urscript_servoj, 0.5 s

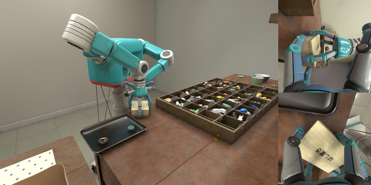R joints 98 81 -113 136 84 -59 -44, 324 -303 26, -1 1 -100, -43 90 1, 126, tips 0 -70 123, 46 0 128, 0 70 123, -47 0 128. L joints 86 -2 -108 100 -32 -65 -15, 297 -247 71, 44 -90 -4, 65 28 71, 126, tips 0 98 105, 68 0 124, 0 -68 124, -102 0 102. Torso joints 371. Camera 625 -924 373, -41 84 -35, 90 43 -3
servoj([1.7143, 1.4098, -1.9740, 2.3654, 1.4721, -1.0292, -0.7671]) # right
rq_move(0) # right
set_thumb([0.000, -0.070, 0.123]) # right
set_index([0.046, 0.000, 0.128]) # right
set_middle([0.000, 0.070, 0.123]) # right
set_ring([-0.047, 0.000, 0.128]) # right
servoj([1.4937, -0.0414, -1.8798, 1.7514, -0.5570, -1.1341, -0.2692]) # left
rq_move(0) # left
set_thumb([0.000, 0.098, 0.105]) # left
set_index([0.068, 0.000, 0.124]) # left
set_middle([0.000, -0.068, 0.124]) # left
set_ring([-0.102, 0.000, 0.102]) # left
set_torso([0.371])

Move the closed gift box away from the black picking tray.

servoj([1.8049, 1.4280, -1.9472, 2.1599, 1.6969, -1.0965, -0.8424]) # right
set_index([0.037, 0.000, 0.127]) # right
set_ring([-0.038, 0.000, 0.128]) # right
servoj([1.5109, 0.0741, -1.9124, 2.0281, -0.5653, -1.2864, -0.3350]) # left
set_thumb([0.000, 0.076, 0.122]) # left
set_index([0.072, 0.000, 0.124]) # left
set_middle([0.000, -0.072, 0.124]) # left
set_ring([-0.077, 0.000, 0.122]) # left
